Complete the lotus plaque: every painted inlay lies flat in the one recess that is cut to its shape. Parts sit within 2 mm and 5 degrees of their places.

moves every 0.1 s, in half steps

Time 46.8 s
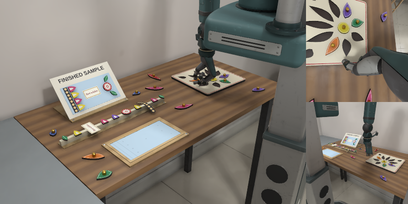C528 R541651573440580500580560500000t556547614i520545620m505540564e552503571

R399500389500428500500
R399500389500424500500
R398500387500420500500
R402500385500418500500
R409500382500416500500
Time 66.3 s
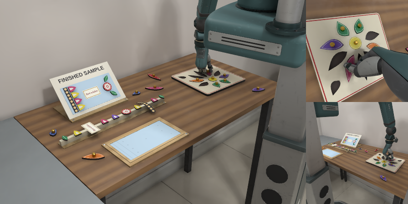C528 R560657625522580556471560426000t547546619i521545620m505540564e560521575

Rt500501499
Rt501500499
hold
Rt501501500
Rt501501500
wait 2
R500494500t508501497
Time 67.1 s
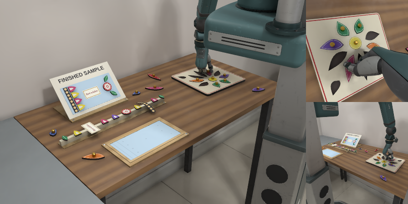C528 R560657625522580556471560426000t548547618i521545620m505540564e560521575

R497488499
R492484498500504500500
R483486491500510500500
R460486477500522500500
R432486460500538500500
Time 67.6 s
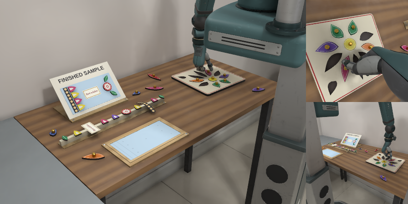C528 R556654622526580554465560428000t556548615i521545620m505540564e557517575

R403490445500552500500
R385496434500562500500
R375500428500568500500
R371502425500570500500
R368500425500570500500
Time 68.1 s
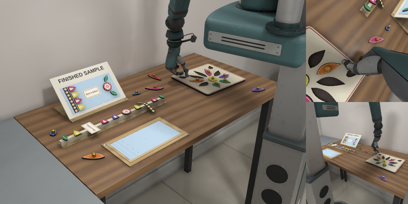C528 R528653605550580533433560457000t556548615i521545620m505540564e536515567

R367500426500570500500
R366502428500570500500
R367502430500568500500
R381504438500562500500
R403506449500550500500
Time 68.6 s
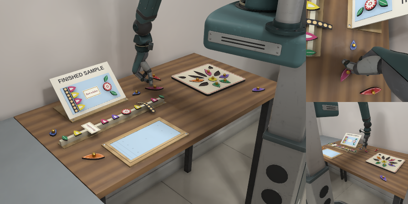C528 R495653585560580498420560502000t556548615i521545620m505540564e517518555

R437506469500534500500
R467506486500518500500
R488504495
hold
hold
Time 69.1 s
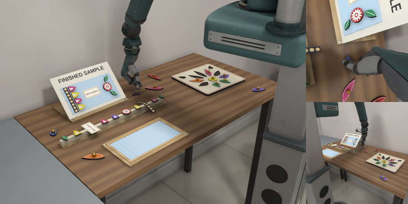C528 R486654580559580488422560515000t556548615i521545620m505540564e513521551

hold
Rt494499502
hold
hold
hold
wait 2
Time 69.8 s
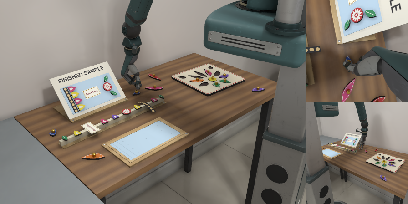C528 R486654580559580488422560515000t550547617i521545620m505540564e513521551

hold
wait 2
R496504497t500499500
R494506494
R491508491t500499500
R490510490t500499500
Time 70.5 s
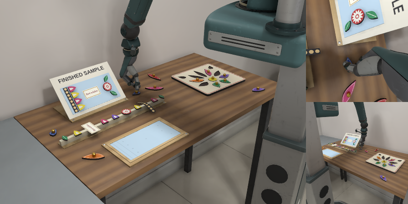C528 R484655579559580489422560515000t550546617i521545620m505540564e512522551

R491510491
R494510494
R496514497
R497516499
R499512498
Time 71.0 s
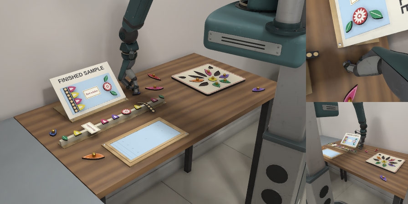C528 R483659578559580488422560515000t550545617i521545620m505540564e511526550

hold
R500500500
hold
Rt497500501
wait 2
Rt497500501
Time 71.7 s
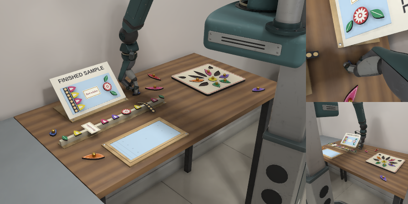C528 R483659578559580488422560515000t548545618i521545620m505540564e511527550

hold
Rt497500501
Rt497501500
Rt497502500
Rt497503500
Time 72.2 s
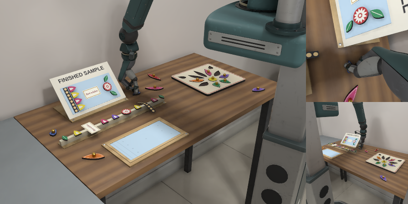C528 R483659578559580488422560515000t545545619i521545620m505540564e511526550

hold
Rt498501500
hold
hold
R506484503500504500500
R516468507500510500500
